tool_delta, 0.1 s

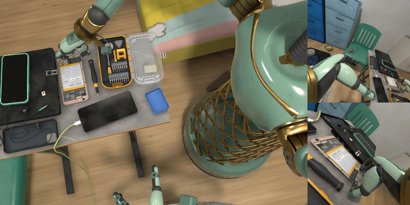R -237 840 406, -5 100 -1, -97 -5 -23, 21, tips 13 16 91, 14 63 91, 5 37 62. L -35 641 28, -38 45 81, 78 -32 54, 81, tips 13 10 103, 18 -89 104, 3 -89 105. Camera 853, 0 95 30, 100 0 0

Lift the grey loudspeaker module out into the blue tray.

R500500501500500500501t500501499i500500500m500500500 L500500500500500500500
